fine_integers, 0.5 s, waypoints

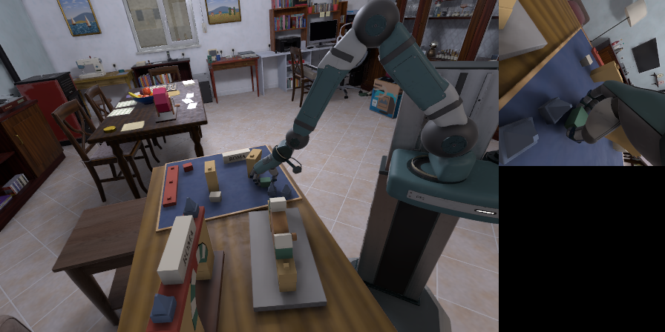R 127 -512 33, -26 -15 -95, 49 -87 1, 38, tips 15 18 125, 21 71 125, 4 72 125. Base. Camera 798 -143 589, -71 -46 -53, -49 87 -9
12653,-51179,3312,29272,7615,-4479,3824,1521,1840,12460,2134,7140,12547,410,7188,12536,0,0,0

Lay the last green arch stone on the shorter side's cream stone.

12653,-51195,5084,29274,7609,-4485,2053,1645,3484,12120,2101,6122,12319,408,6596,12401,-5,0,2
